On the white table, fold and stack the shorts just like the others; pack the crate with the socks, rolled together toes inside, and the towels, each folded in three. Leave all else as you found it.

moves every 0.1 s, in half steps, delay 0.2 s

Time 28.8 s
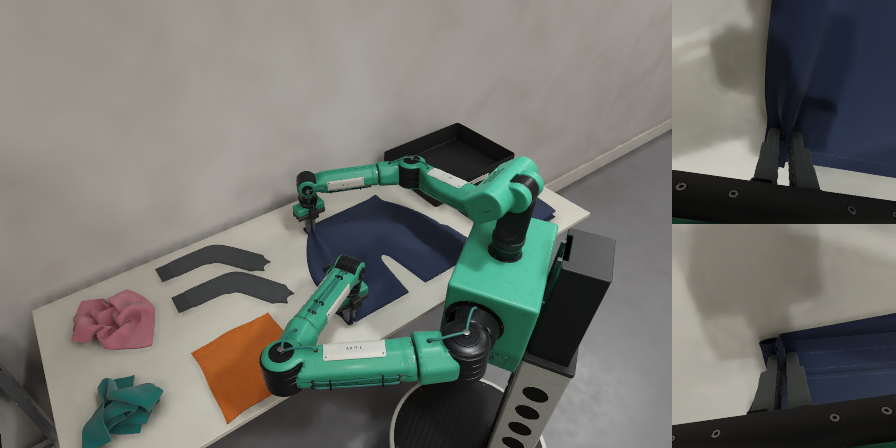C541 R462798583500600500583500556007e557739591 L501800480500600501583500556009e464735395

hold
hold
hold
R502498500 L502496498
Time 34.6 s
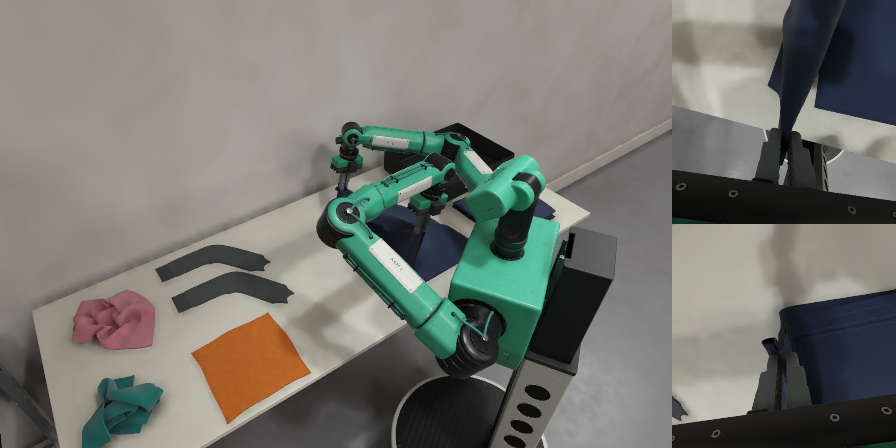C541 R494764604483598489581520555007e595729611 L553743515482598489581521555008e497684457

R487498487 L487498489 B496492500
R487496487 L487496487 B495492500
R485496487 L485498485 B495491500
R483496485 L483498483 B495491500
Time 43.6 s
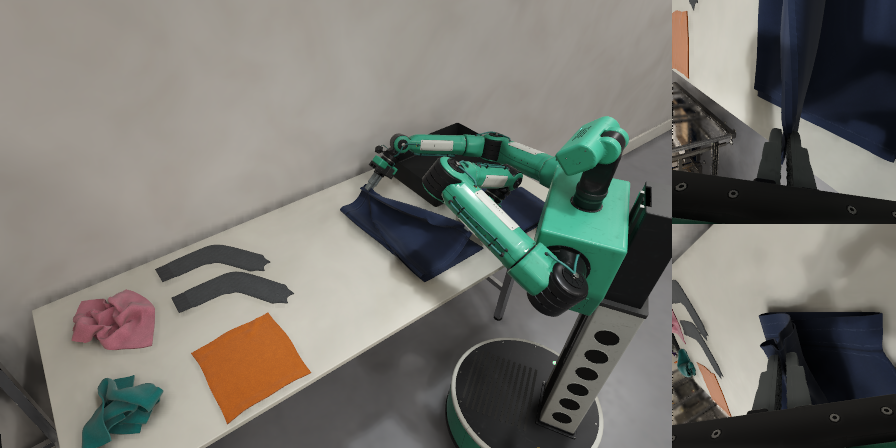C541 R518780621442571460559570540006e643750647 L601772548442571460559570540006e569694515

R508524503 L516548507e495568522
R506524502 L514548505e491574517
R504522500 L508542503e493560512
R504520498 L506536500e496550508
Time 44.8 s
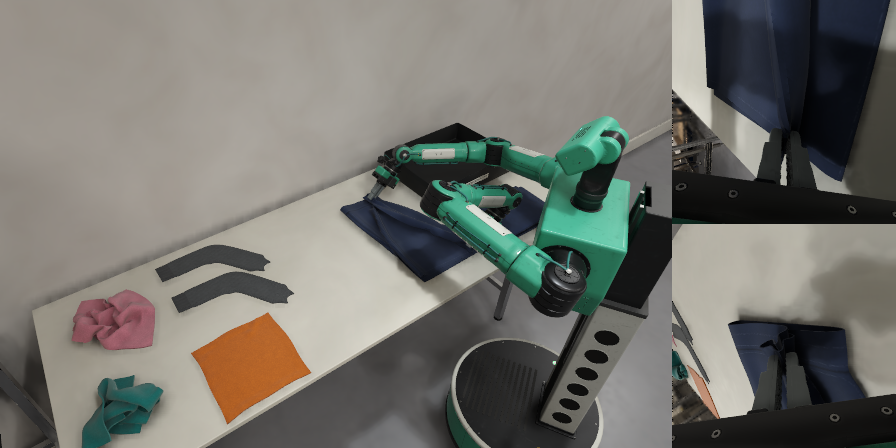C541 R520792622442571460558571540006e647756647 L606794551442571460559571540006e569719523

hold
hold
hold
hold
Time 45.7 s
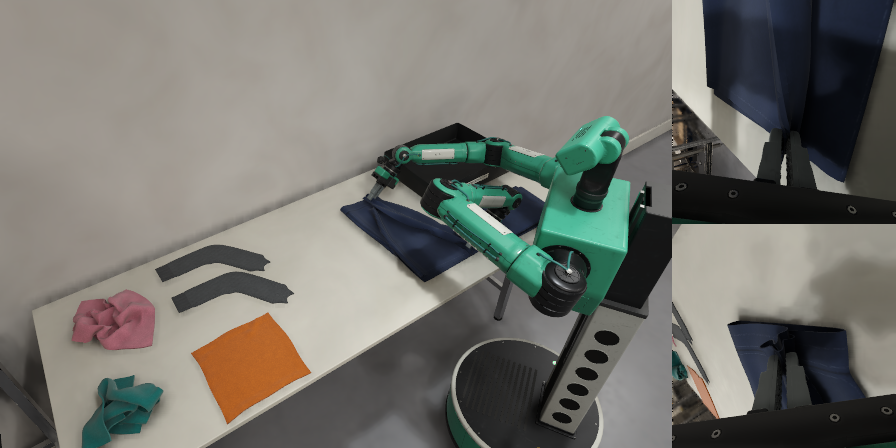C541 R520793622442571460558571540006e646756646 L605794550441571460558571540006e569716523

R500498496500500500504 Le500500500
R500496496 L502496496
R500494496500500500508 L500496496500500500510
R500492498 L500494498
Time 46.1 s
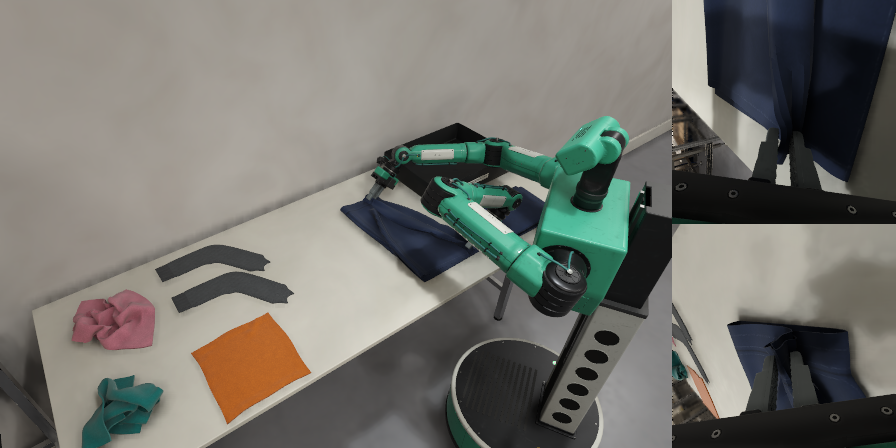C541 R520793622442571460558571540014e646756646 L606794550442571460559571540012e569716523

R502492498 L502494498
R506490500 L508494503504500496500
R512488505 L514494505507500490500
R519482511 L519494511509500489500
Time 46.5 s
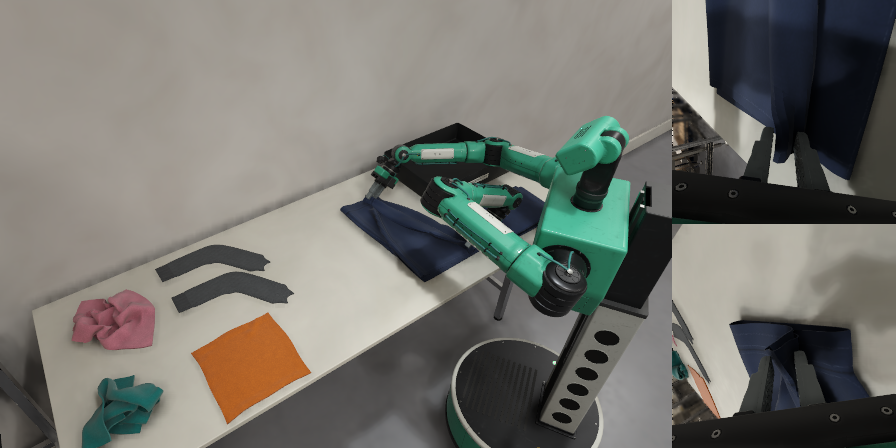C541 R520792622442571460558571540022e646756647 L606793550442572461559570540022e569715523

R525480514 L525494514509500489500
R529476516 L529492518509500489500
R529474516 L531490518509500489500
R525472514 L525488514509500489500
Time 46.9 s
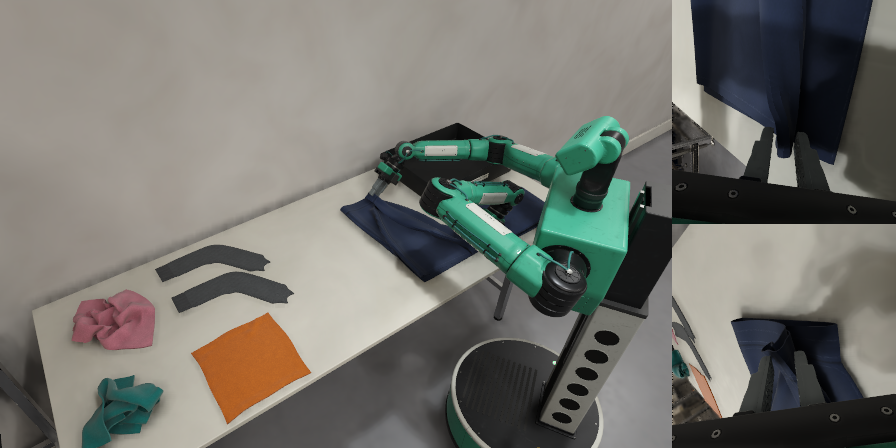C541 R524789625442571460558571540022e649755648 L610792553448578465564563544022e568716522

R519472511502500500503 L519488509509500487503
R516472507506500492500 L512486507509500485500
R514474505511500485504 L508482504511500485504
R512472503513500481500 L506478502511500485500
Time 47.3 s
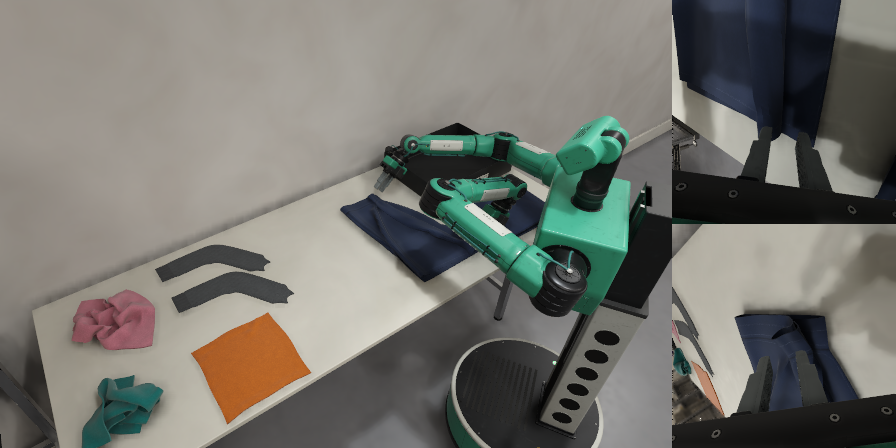C541 R529783628443572461560569541025e654751651 L615790556457585470570553548025e567716521

R512470501513500479504 L508476503511500483503
R512468501513500479500 L508470503511500483500
R510466499513500481503 L506466502511500485504
R512464497513500481500 L504464502511500485500
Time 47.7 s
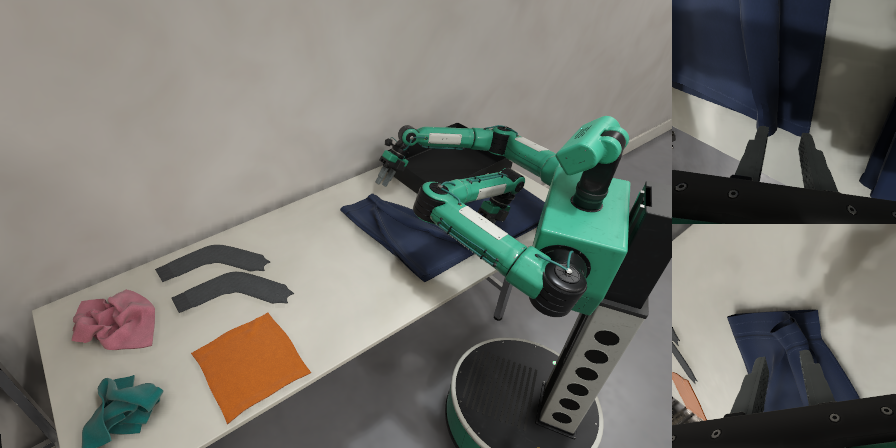C541 R531778629453582468568557546033e651746651 L616786557466591477575541551032e563716518

R512460497513500481504 L504462504513500483504
R512458497515500479500 L504458502513500483500
R510460495513500481500 L504458502511500485500
R506472496509500489500 L502472500
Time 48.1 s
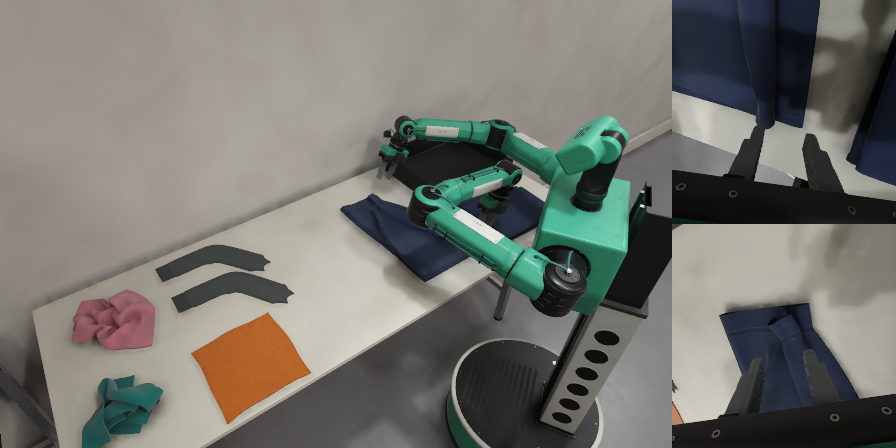C541 R533771629465590476575543551040e646738650 L617778559477596485580527554040e557715512

L502490500502500496500
hold
hold
hold
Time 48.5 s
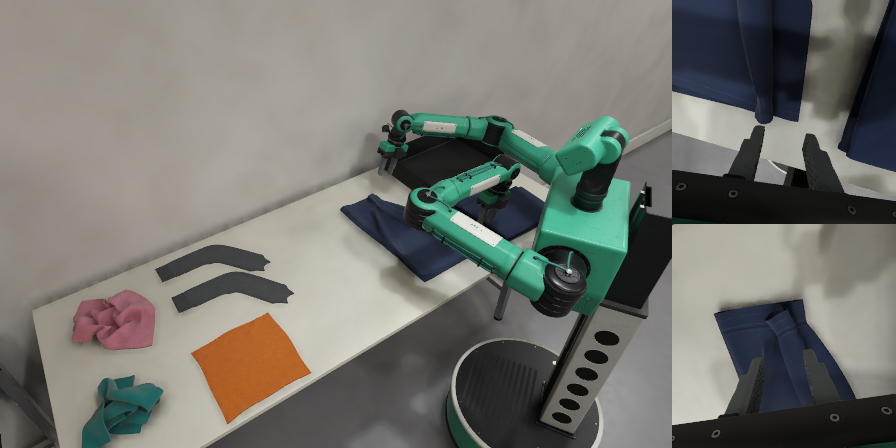C541 R534767629471594481578534553040e642734649 L617774559483598489581521555040e554715508

hold
R500498494 L500500496
R496500494 L498500494
R496500494
hold
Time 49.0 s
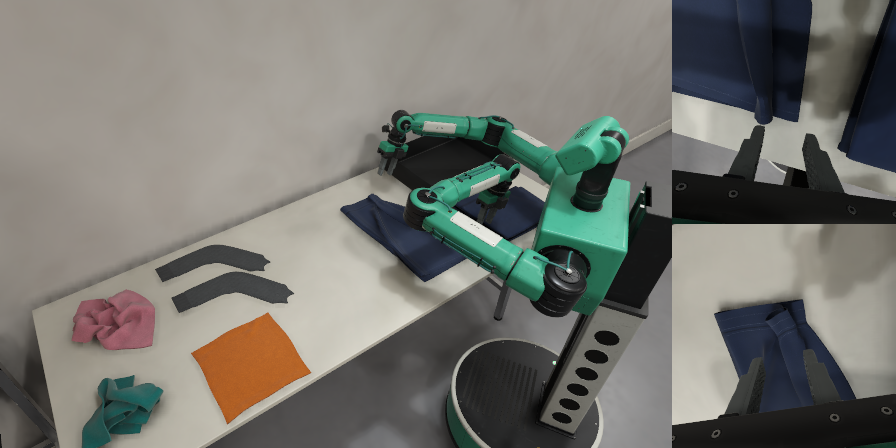C541 R534767629471594481577535553040e642734648 L617774559483598488581521555040e554715508

hold
hold
R501498478502514496505 L480498495502512498505
R501498458503526492510 L458500491504524494510
R499500446505530490500 L447500489506530492500
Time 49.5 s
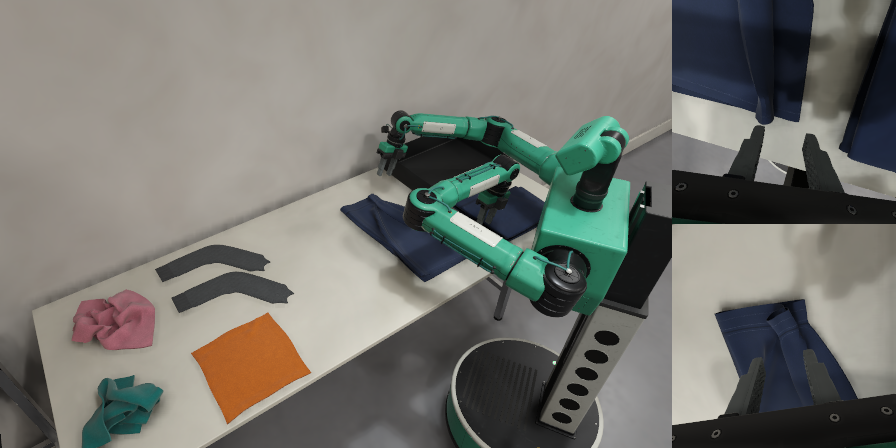C541 R534767629471594481577535553040e641734648 L617774559483598488581521555040e554715508

R501502448505532488505 L449502487506530492505
R505504452505532488500e473488486 L454502491506530494500
R505504454505532490505e475486486 L456502491506530494505
R503506454505532490500 L456502491506530494500
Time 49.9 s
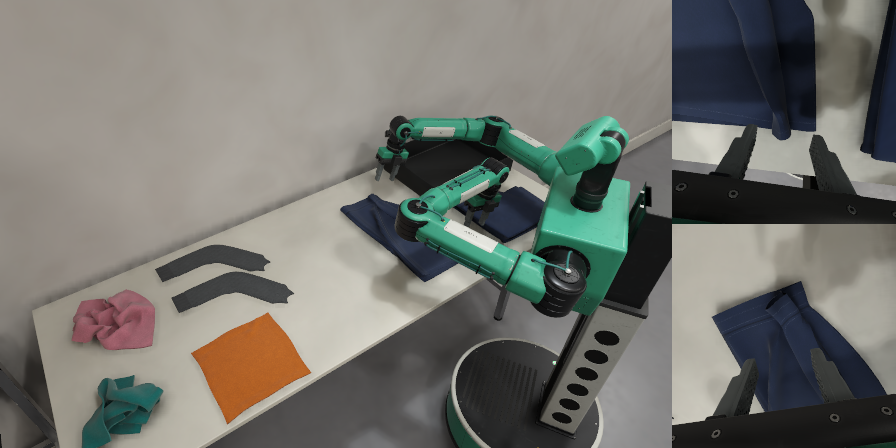C541 R534768618475596490590527534055e637731646 L606774557487599496592514537055e545718496

R503506456505532490505 L458504491504530492505
R503506456505530490500 L460504491504530492500
R505508460505530490505 L462504494506530494505
R504510462503532490500 L464504492506530494500
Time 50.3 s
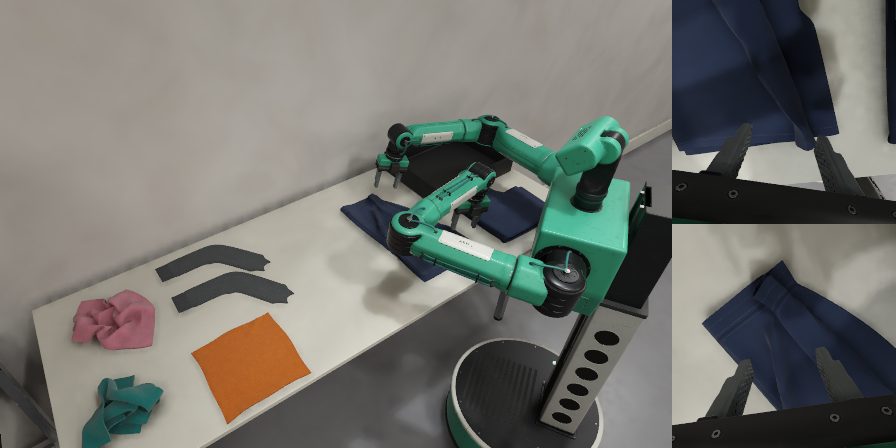C541 R534769609481598498597519513065e631729643 L597775556492600502598508516065e539722485

R504510464503532490505 L468506492506530492505e481514451
R504512466505532490500 L470506494506530492500e485518457
R504512468505530488505 L472506494506530494505e485520457
R504512470505530488500 L474508494506530494500
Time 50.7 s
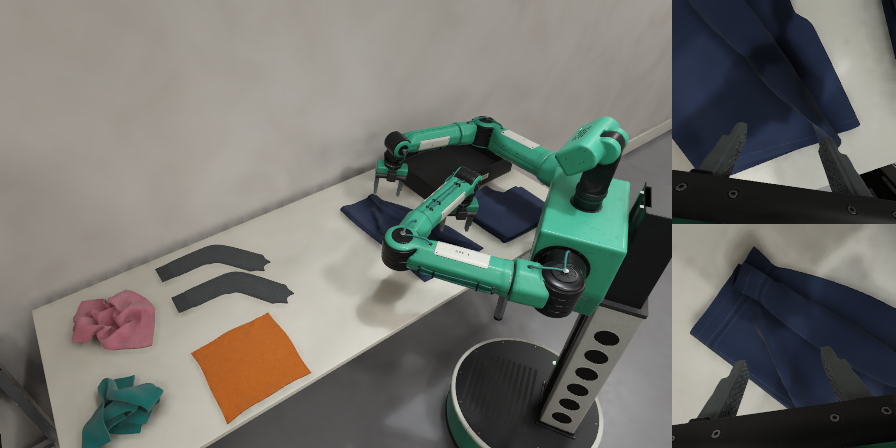C541 R535772603487599504599513493075e627729640 L591777555497600507600503497075e536724478

R506514472505532490505 L476510492506530494505
R506512474505532490500 L478508495506528492500
R505514478505532490505 L482508495506528492505
R505514480505530490500 L486508495504530494500
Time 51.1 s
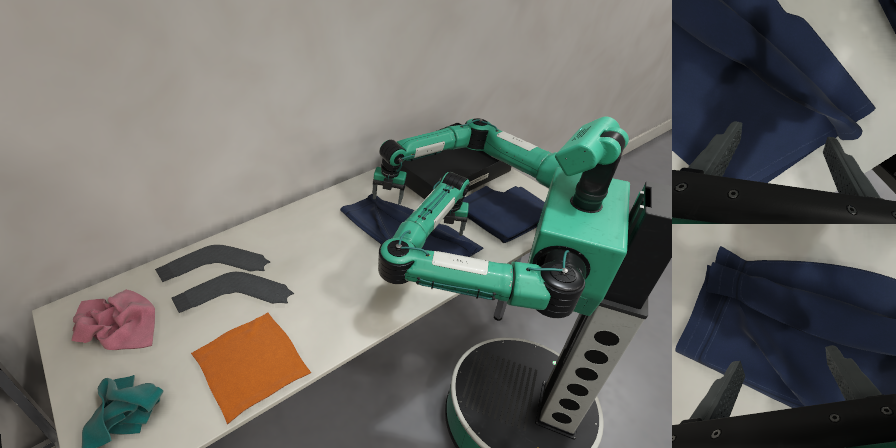C541 R536775596497600509595506468085e619729634 L584779554505599512596499472085e533730468

R505514482505530490505 L490508497504530494505
R505514486505532490500 L492510497506530492500
R505514488505532490505 L494510498506530492505
R507514490505532490500 L496510496506530492500
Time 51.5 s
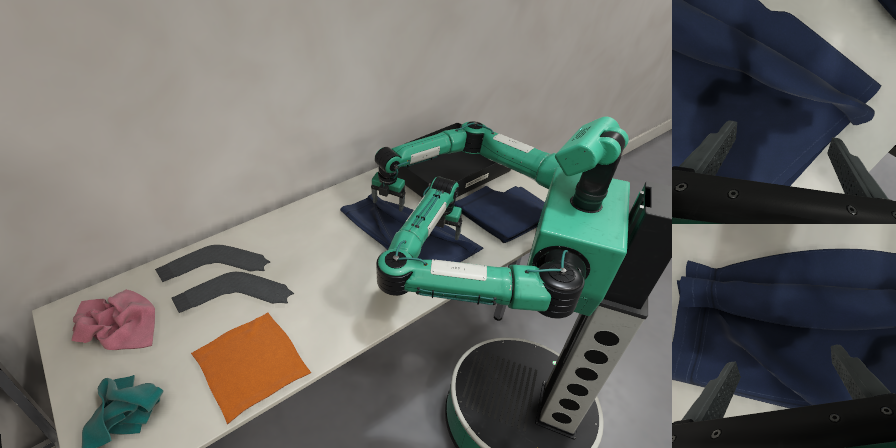C541 R536778593506599512587501450095e616730631 L582780554512598514589495454095e532733464

R506514492503528490500e481496483 L500510498506528494500
R504516498502518494500e489490489 L502512498504518496500
R502516498e492492494 L502516498
R502522498e496504496 L502518498
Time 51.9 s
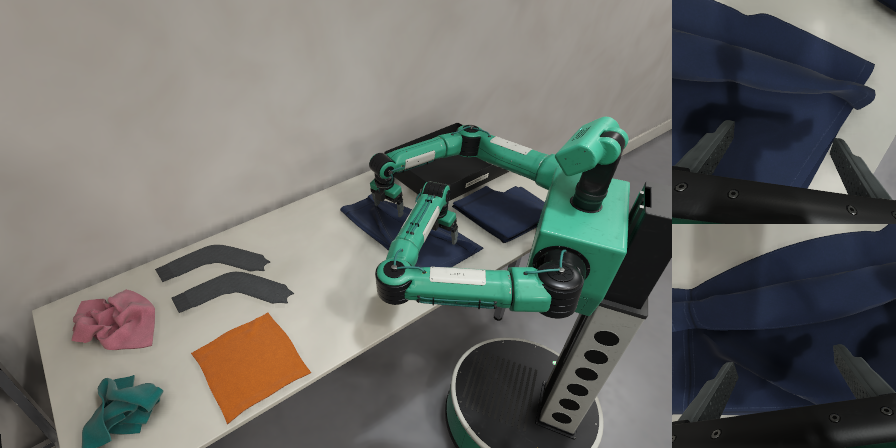C541 R537782591517598512572496430100e612729627 L580783553521597515576494435100e532739461

R502524498e496510496 L502522500
R502526500 L502526500
R502526500 L502528500
R504528500 L504530500
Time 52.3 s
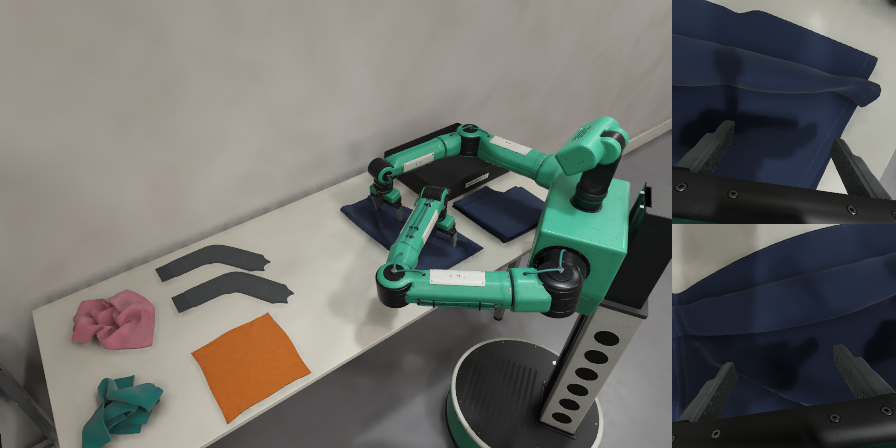C541 R537786591517598512571496430100e612730627 L581787553522596515575493434100e532741460

R504528500 L504530500
R504530500 L506532500
R504530498 L506530500
R502518498 L504518500
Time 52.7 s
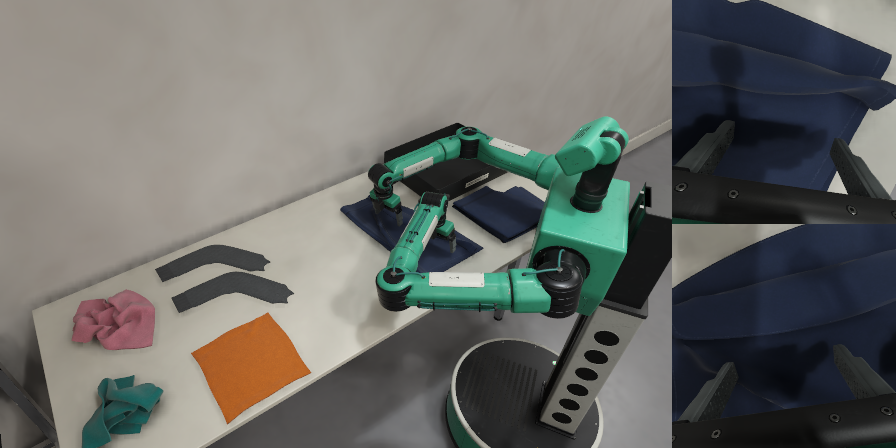C541 R537793592517598512571496430100e612734627 L581794554522596515575493434100e533745461

hold
hold
hold
hold
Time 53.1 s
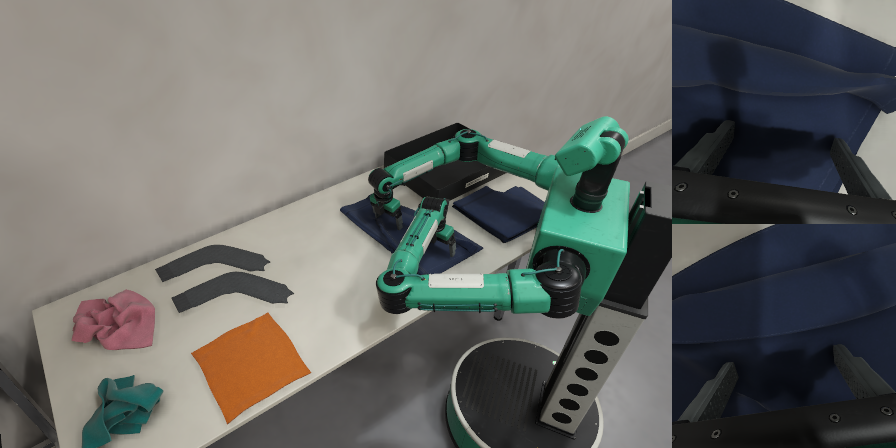C541 R537797592517598512571497430100e612735627 L581798554522596515575493434100e533747461

R502498500 L502498500
R504498502 L502498502
hold
R502498502
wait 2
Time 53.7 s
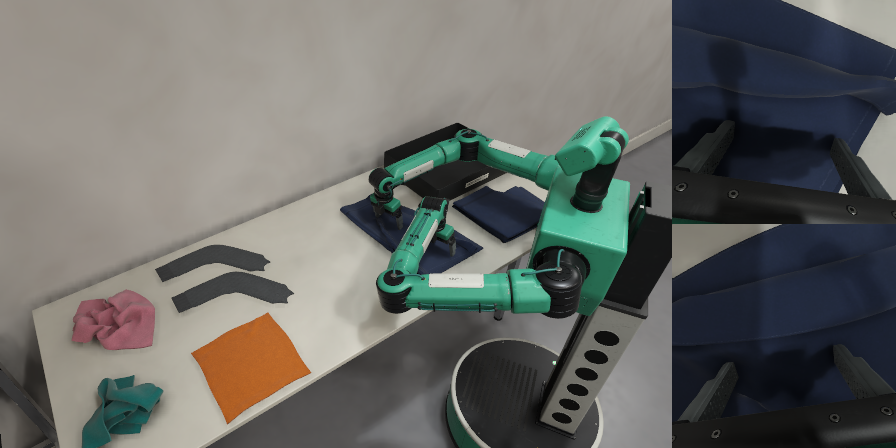C541 R538797592517598512571497430100e612735627 L581797554522596515575493434100e533747461

R504500500 L504500500
R510500507 L510500507
R515498513 L517498513
R519498517 L521498517e504494526
R521498517 L521498517
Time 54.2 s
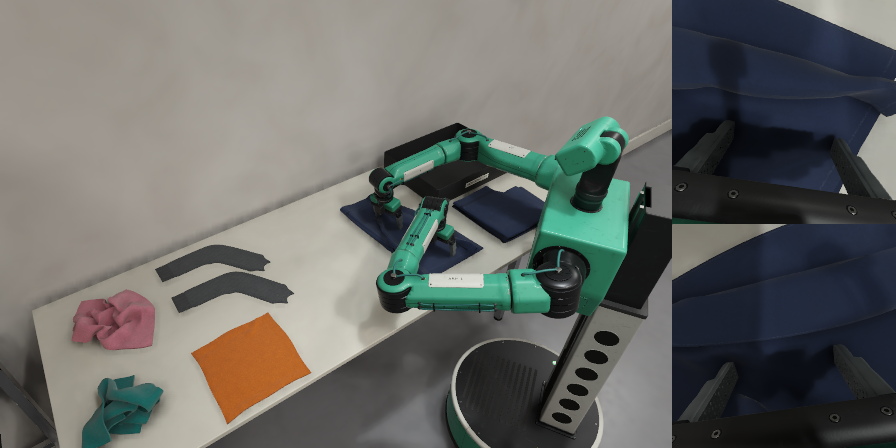C541 R538797593517598512571497430100e613735628 L582798555522596515575493434100e533747462

R521498517 L519498515
R519498515 L519498515
R519498515 L519500515
R521498517 L519500515
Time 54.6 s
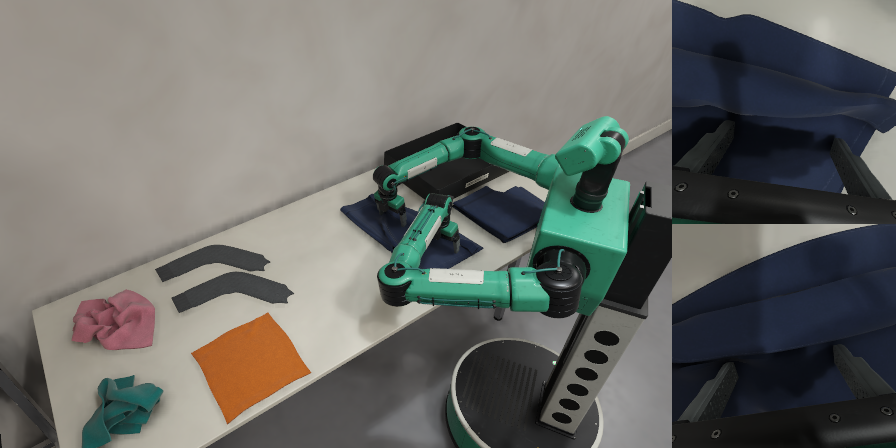C541 R542797597517598512571497430100e617735632 L586797559522596515575493434100e534746468

R521498517 L521498515
R521498517 L521498517
R519498517 L521498517
R519498517 L519498515
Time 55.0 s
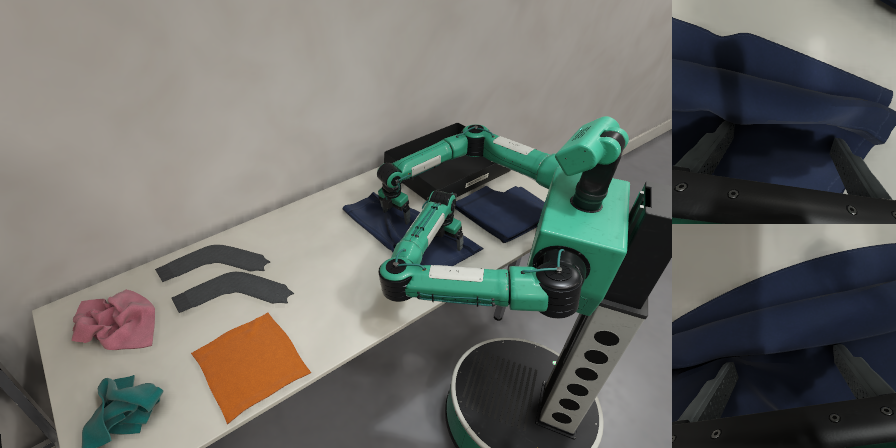C541 R546797601517598512571497430100e621735636 L590797562522596515575493434100e536747473

R519498515 L521498515
R521496517 L521498515
R521496517 L521498515
R521498517 L519498517
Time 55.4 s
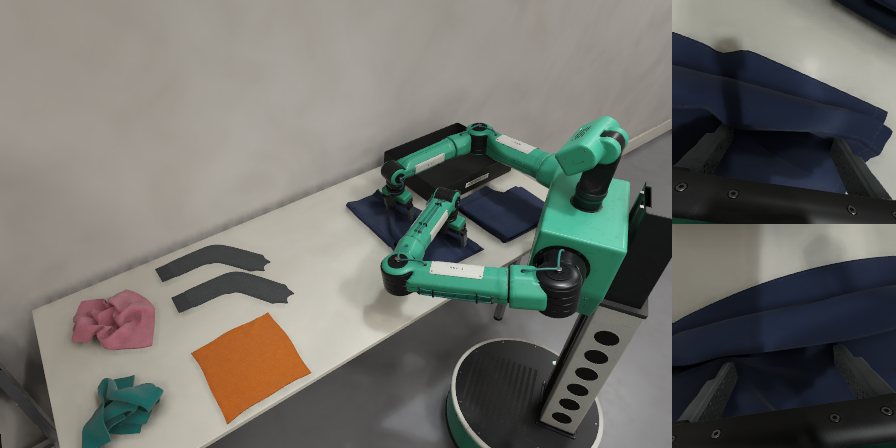C541 R550797605517598512571497430100e626734639 L594797566522596515575493434100e537747478

R521498515 L519498517
R519498515 L519498515
R513498509 L514498507
hold
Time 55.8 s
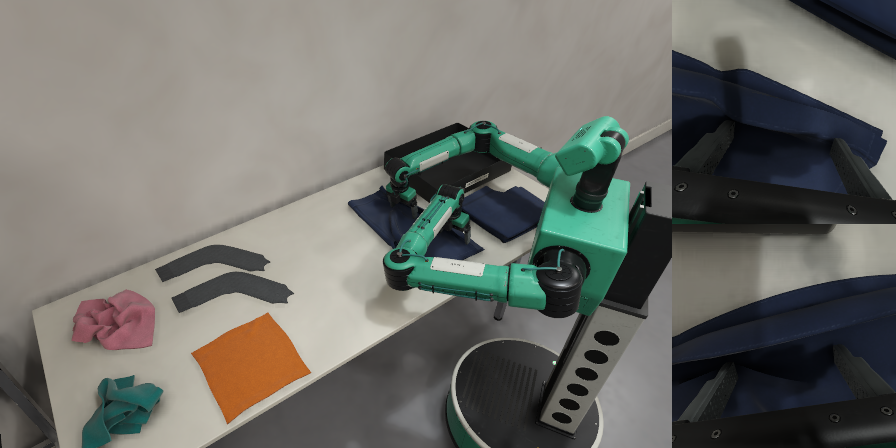C541 R554797609517598512571497430100e630734642 L598797570522596515575493434100e539747483

L500498498500500500500
R500498498 L500498498
hold
hold
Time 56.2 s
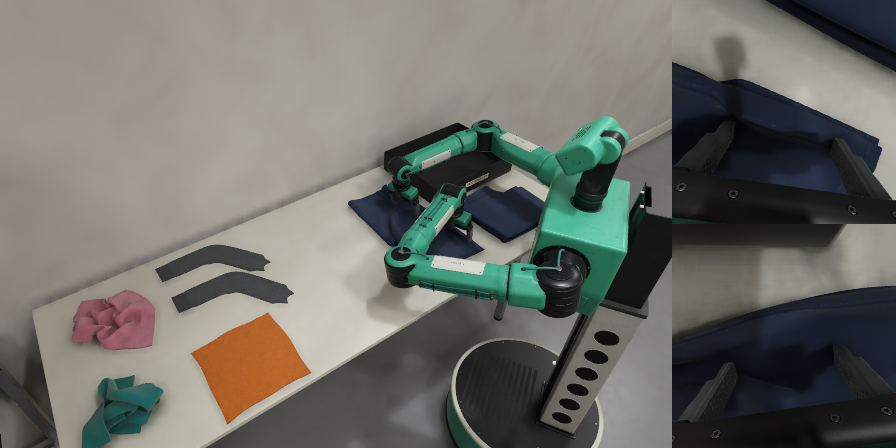C541 R555797609517598512571497430100e631734642 L599797571522597515575493434100e540747484

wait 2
R500496498
R500488498 L502490498
R502478498 L504480498
R502472498 L504472498
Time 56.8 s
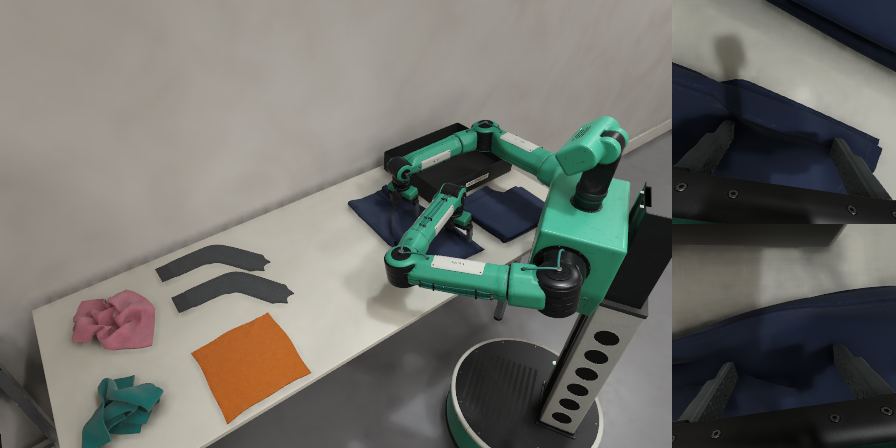C541 R555796610517598512571496430100e631734642 L599797571522597515575493434100e540747484

R502470498 L502472498
R502470498 L502472498
R502470498500502500496 L502472498500500500496
R504470500498502502500 L500472496498502504500
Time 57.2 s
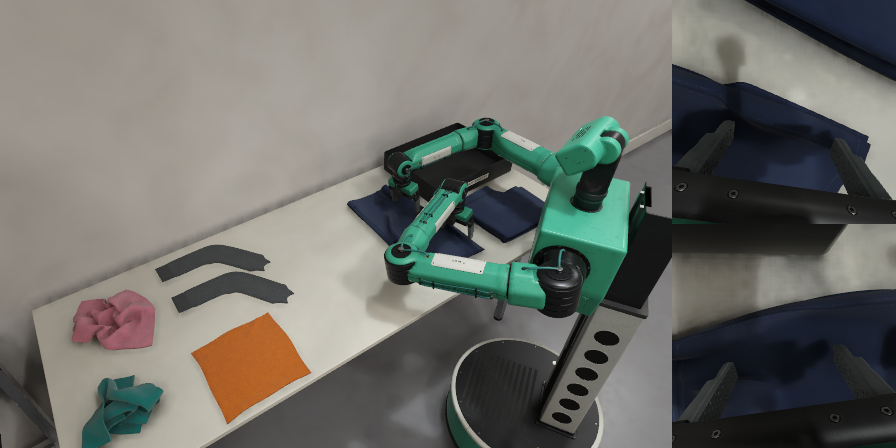C541 R555790610517598512571496430100e631731643 L600791571522597515575493434100e539744484

R506468500498502504496 L499470492498504506494
R510468501498504506500 L499470488496506508500e498470504
R512466501496504506497 L499470482496506508496e500466506
R514466503496504506500 L499468478496506508500
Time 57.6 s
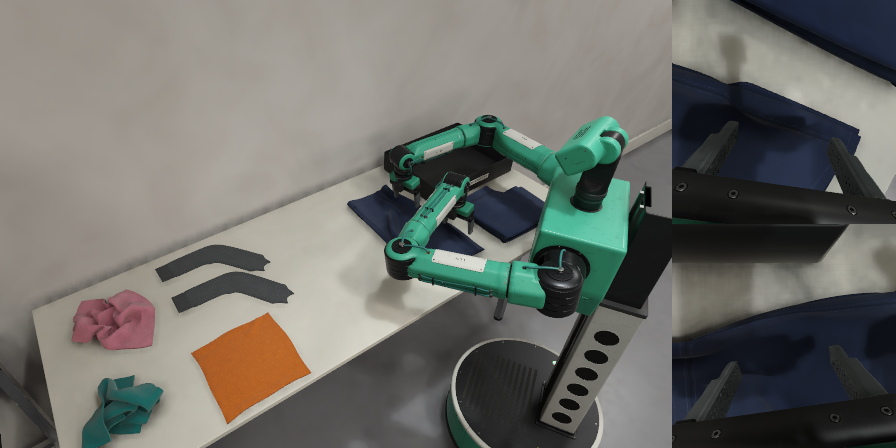C541 R556784610515598510570497428092e633729644 L599786570519598512573494432093e539739486

R518464505496504506496 L498468474496506508496
R522464505498504506500 L496468470496506508500
R524464508498504506496 L498468466496506508496
R527462510496502506500e535486516 L498468462496506508500
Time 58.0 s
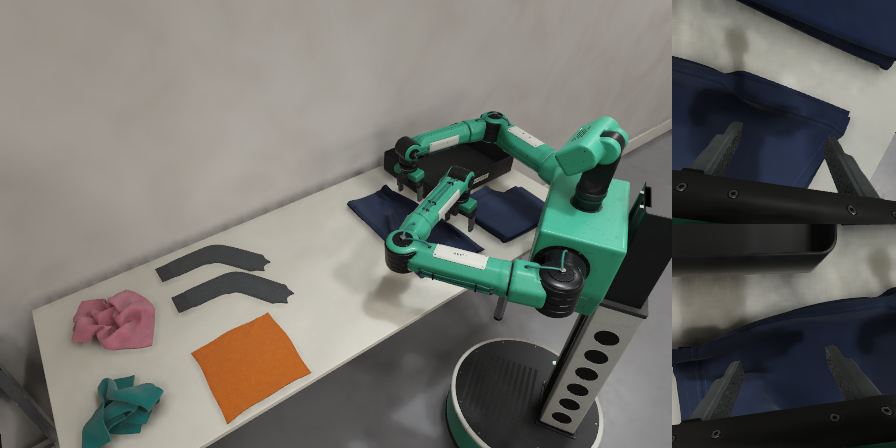C541 R559778611511599507568498427085e637728646 L599780566514599509571496430085e539734486

R529462510496502506496e539482517 L497468458496506508497
R533460512498504506500 L497466454496506508500
R535460512498504506496 L497466450496506508496
R537456512496504506500 L495464450496506508500
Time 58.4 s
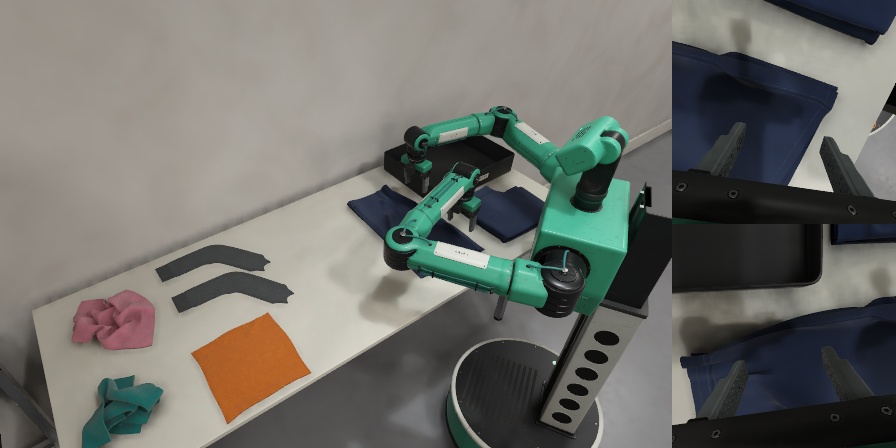C541 R566770614506600504566499425077e648724651 L598773557508600505568498426078e537727482

R539458515496504506497 L497464446496506508496
R541458515496504506500 L496464444496506508500
R541460515498504506500 L496466444496506508500
R528474508 L496478462
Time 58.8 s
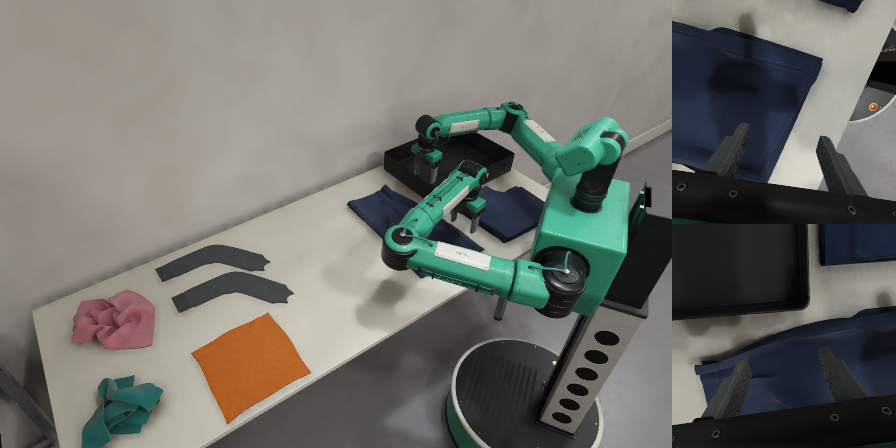C541 R573763617502600501564500423070e655722653 L597766548503600502565500424070e536723477

R510490501
L500498498498500500500
hold
R502498498
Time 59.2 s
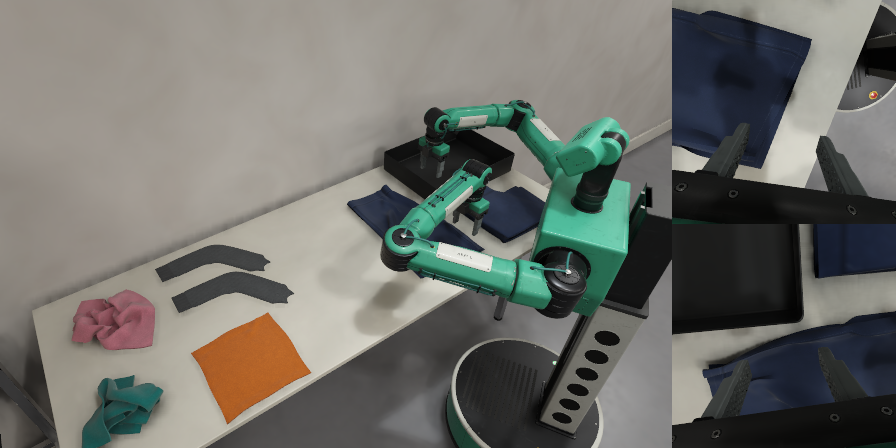C541 R577758619500600500563500423070e662721655 L596763542500600500563500423070e535719473

hold
R502496496 L502498496
R502496494 L500498494
hold
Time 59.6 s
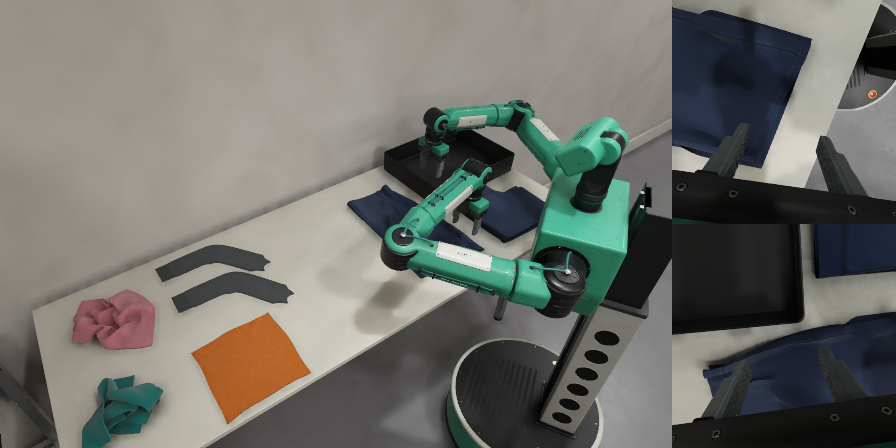C541 R577758619500600500563500423070e662721655 L596763542500600500563500423070e535719474

hold
hold
R488500503500486500497 L512504507500486500497
R473502508500470500494 L523510515500470500500
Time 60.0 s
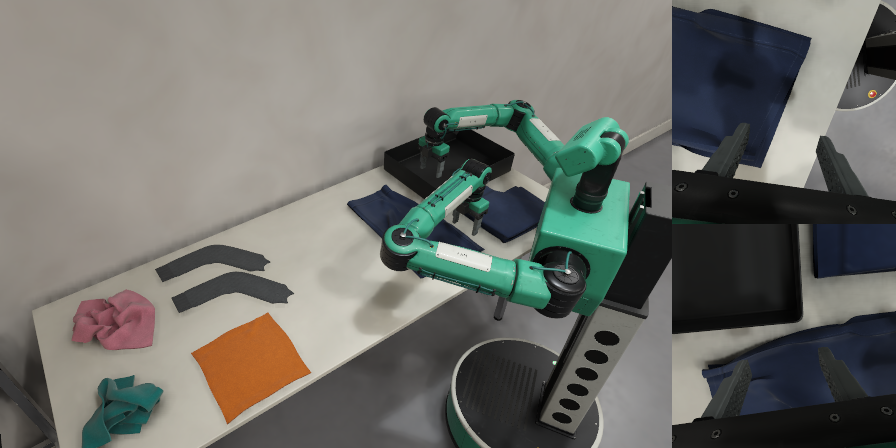C541 R577758619500600501563500423070e662721655 L596763541500600500563500423070e535719473

R465506508500462500500 L527514520500464500497e510494531
R467508508500462500500 L525516520500464500494
R470508506500464500500 L525514518502466500500
R471508508500464502495 L523514517502466500500
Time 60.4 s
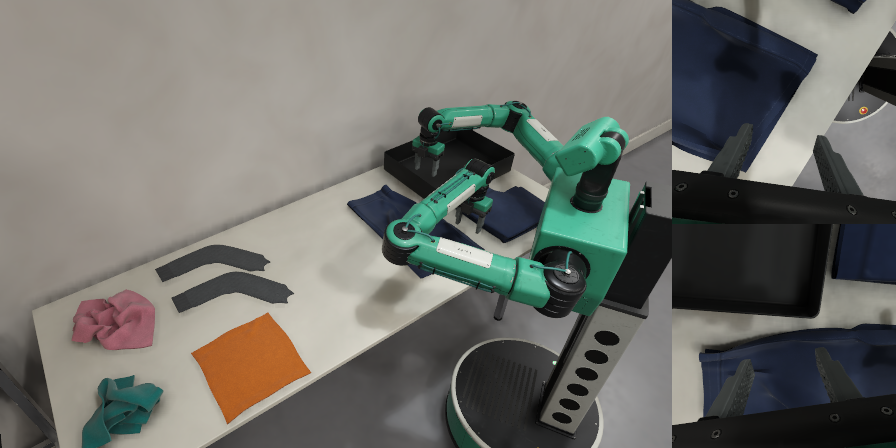C541 R572759621500600500578500437064e658721654 L600765545500600500577500437061e536718478

R471510508500462502500 L523514517500464500500
R472512506500462500497 L521516515500464500495
R474514504500464500500 L521516515502464500500
R476514504500464500500 L519516513502464500497
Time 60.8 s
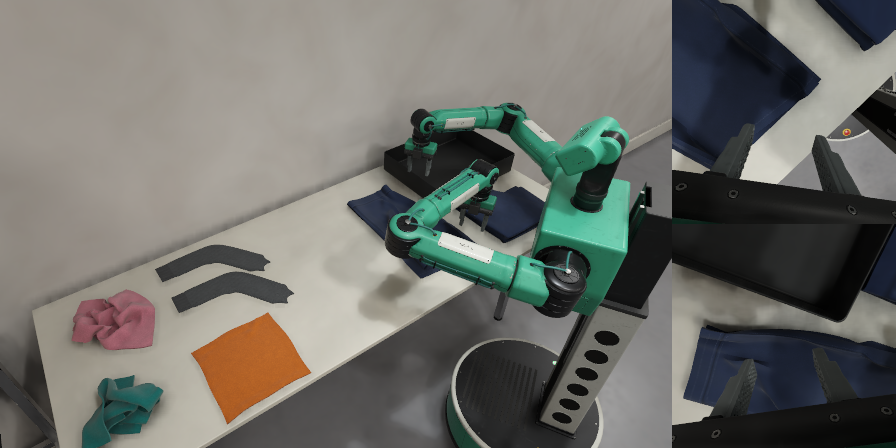C541 R565762623500600500593500464056e652723653 L606769550500600500592500462056e539718485

R478514507500464502500 L519516513500466500500
R478514505500464502495 L517518511500466500497
R480516505500462500500 L515518511500464500500
R480518503502462500497 L515518509500464500497
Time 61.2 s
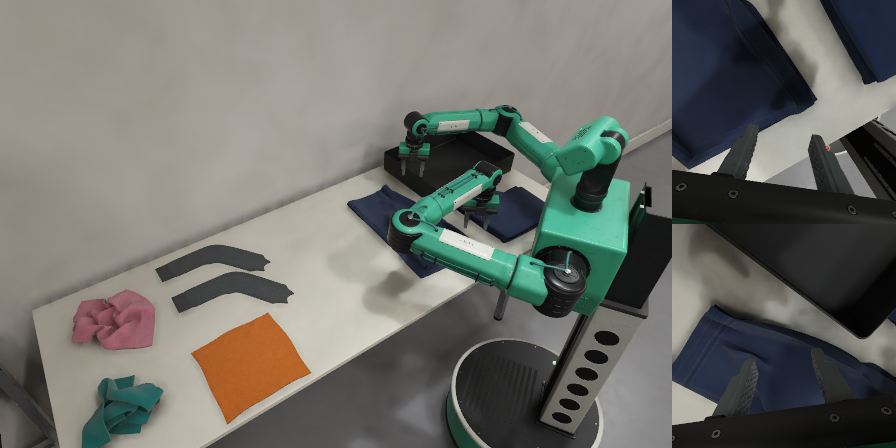C541 R559766625500600500599500489051e649725651 L609773553500600500599500486050e542719490

R482520503502464500500 L513518509502464500500
R484520503500464500500 L514518507502466500497e507500512
R486520503500464500500 L512518507500466500500
R488520501500464502495 L510518505500464500497
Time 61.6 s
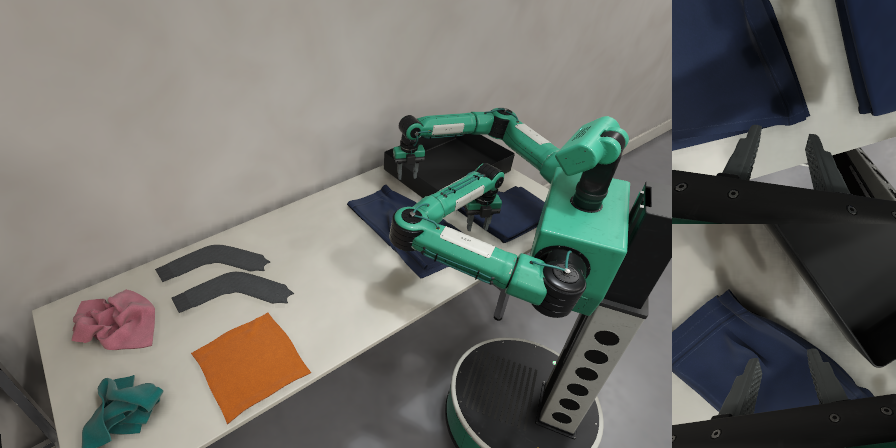C541 R555770626500600500599500517048e645727650 L612777555500600500599500512044e543720494

R490520501500464502500 L508520504502464498500
R492520501500462500500 L506520502502466500497
R494522500500462500500 L504520500500466500500
R494524498500464500495e492508497 L504518500500466500500
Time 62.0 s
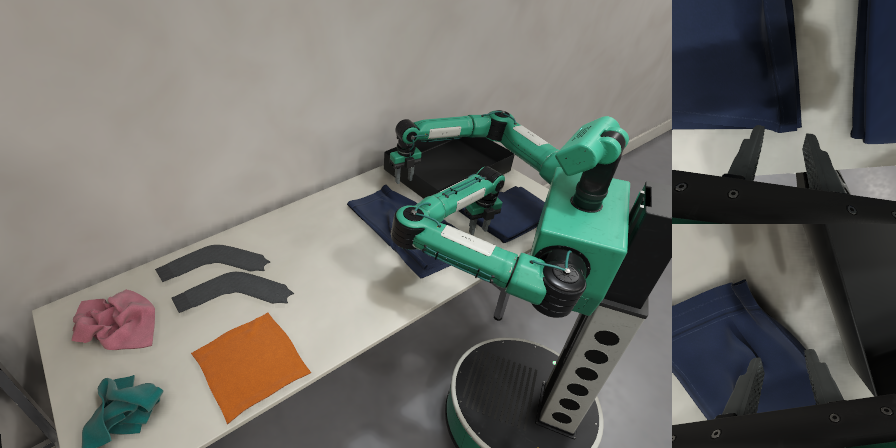C541 R553775627500600500591500542043e644729649 L613782557500600500593500537038e544721496

R496524498500464500500e494504498 L502520498500478500500
R498522498500466500500 L500522496
R500522498500478500500 L500522496
R502526498 L502522498
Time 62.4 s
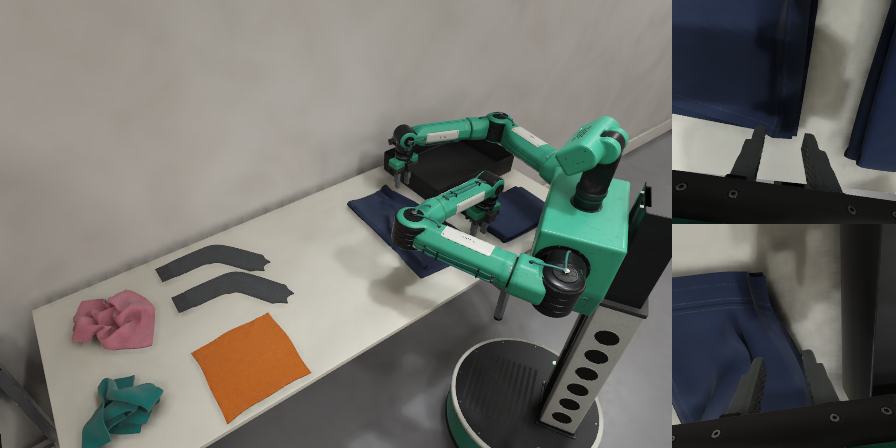C541 R552780627500600500576500565038e643730649 L614786557500600500585500552038e545723496

R502528498 L502522498
R502532498 L500524498
R500534496 L500524498
R500536496 L500524498
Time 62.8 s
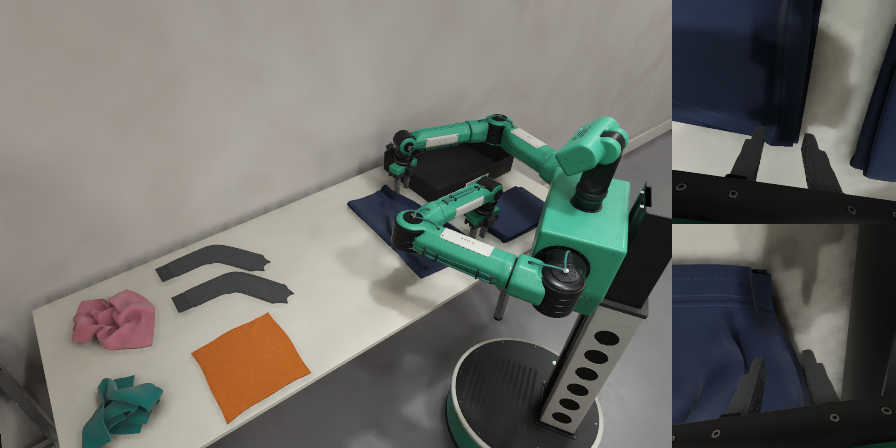C541 R552786627500600499574500567038e643732649 L614791557500600499586500552038e545726497

R500538496 L500524496
R502536498 L502524496
R502522498 L502516498
hold
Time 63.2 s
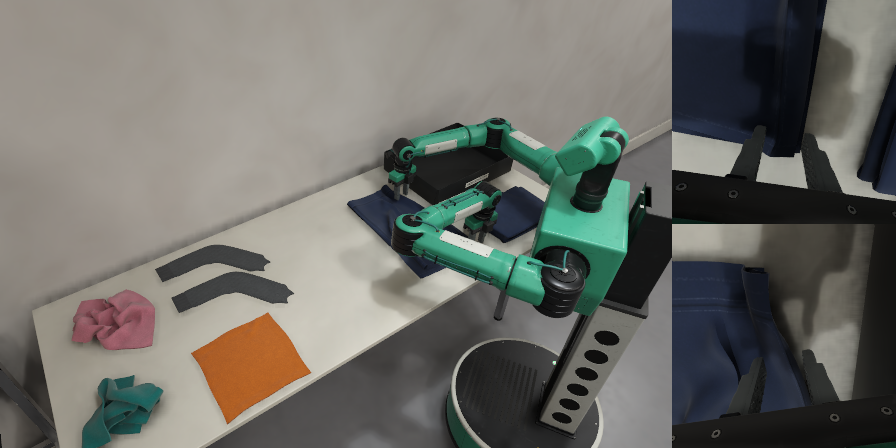C541 R552794627500600499574500567038e643736649 L614796557500600500586500552038e545729497

hold
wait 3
R498498498 L498498498
hold
hold
